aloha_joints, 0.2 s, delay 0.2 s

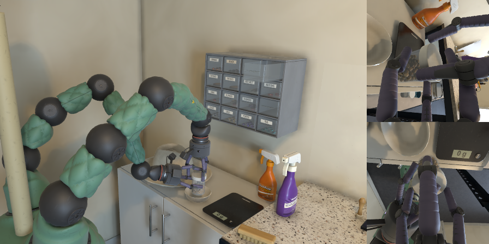R joints -10 38 5 83 -23 60 -15, 599 -120 164, 0 0 -100, 60 -80 0, 72. L joints -23 42 20 111 0 -60 -109, 600 -122 147, 85 -46 -25, 22 -12 97, 65. Torso joints 182. Camera -207 -887 722, 65 70 -29, 74 -68 2
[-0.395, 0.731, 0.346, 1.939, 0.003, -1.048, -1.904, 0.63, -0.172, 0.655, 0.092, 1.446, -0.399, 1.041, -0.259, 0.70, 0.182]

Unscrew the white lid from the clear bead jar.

[-0.395, 0.730, 0.347, 1.940, 0.003, -1.050, -1.905, 0.50, -0.173, 0.658, 0.094, 1.438, -0.400, 1.049, -0.145, 0.67, 0.183]
